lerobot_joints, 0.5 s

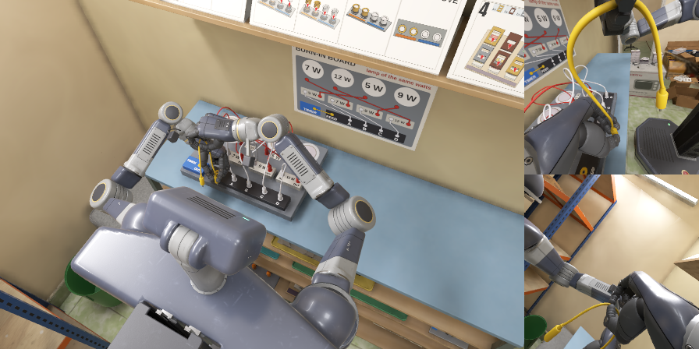R joints -12 77 -52 69 109 -56 -42, 361 292 329, -20 61 -77, -24 73 64, 0, tips 18 39 106, 19 51 108, 7 45 63, -10 43 56, -22 42 51. L joints 72 68 -69 85 114 -103 -33, 377 278 154, -47 -24 -85, -47 88 0, 5, tips 15 -36 124, 24 -55 126, 6 -56 125, -10 -40 61, -21 -40 55. Torso joints 526. Base. Camera -108 -265 1202, 44 33 -83, 48 -87 -9
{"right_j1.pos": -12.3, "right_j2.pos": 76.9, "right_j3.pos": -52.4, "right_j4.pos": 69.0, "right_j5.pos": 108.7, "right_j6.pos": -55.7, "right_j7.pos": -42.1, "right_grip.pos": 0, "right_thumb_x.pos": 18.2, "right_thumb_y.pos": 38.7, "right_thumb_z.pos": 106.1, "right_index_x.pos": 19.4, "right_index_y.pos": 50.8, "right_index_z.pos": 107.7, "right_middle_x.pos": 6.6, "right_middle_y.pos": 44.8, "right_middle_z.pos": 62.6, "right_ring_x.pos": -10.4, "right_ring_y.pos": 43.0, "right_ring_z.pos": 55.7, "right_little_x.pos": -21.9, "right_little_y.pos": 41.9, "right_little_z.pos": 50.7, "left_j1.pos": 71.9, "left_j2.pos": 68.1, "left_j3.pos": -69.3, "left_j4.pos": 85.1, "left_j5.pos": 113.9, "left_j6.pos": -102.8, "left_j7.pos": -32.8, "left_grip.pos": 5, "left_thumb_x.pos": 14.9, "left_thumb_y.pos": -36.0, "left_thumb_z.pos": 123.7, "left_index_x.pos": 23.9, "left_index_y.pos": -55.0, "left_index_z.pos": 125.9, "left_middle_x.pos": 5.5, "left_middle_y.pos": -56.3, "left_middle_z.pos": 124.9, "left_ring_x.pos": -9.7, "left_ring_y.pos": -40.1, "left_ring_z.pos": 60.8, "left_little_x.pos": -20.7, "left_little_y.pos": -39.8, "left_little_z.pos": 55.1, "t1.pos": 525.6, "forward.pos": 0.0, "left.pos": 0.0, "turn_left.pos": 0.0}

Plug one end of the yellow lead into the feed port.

{"right_j1.pos": -12.0, "right_j2.pos": 75.2, "right_j3.pos": -52.3, "right_j4.pos": 68.9, "right_j5.pos": 108.6, "right_j6.pos": -55.9, "right_j7.pos": -43.8, "right_grip.pos": 0, "right_thumb_x.pos": 18.7, "right_thumb_y.pos": 46.3, "right_thumb_z.pos": 102.0, "right_index_x.pos": 20.9, "right_index_y.pos": 43.8, "right_index_z.pos": 103.5, "right_middle_x.pos": 6.6, "right_middle_y.pos": 44.6, "right_middle_z.pos": 62.7, "right_ring_x.pos": -10.6, "right_ring_y.pos": 43.3, "right_ring_z.pos": 55.4, "right_little_x.pos": -21.3, "right_little_y.pos": 41.4, "right_little_z.pos": 50.6, "left_j1.pos": 72.7, "left_j2.pos": 67.4, "left_j3.pos": -69.2, "left_j4.pos": 84.5, "left_j5.pos": 112.1, "left_j6.pos": -100.8, "left_j7.pos": -32.6, "left_grip.pos": 0, "left_thumb_x.pos": 16.0, "left_thumb_y.pos": -47.0, "left_thumb_z.pos": 120.7, "left_index_x.pos": 22.0, "left_index_y.pos": -47.0, "left_index_z.pos": 122.8, "left_middle_x.pos": 5.4, "left_middle_y.pos": -51.1, "left_middle_z.pos": 122.4, "left_ring_x.pos": -9.7, "left_ring_y.pos": -41.1, "left_ring_z.pos": 57.8, "left_little_x.pos": -21.1, "left_little_y.pos": -40.5, "left_little_z.pos": 52.0, "t1.pos": 525.6, "forward.pos": 0.0, "left.pos": -0.2, "turn_left.pos": 0.0}
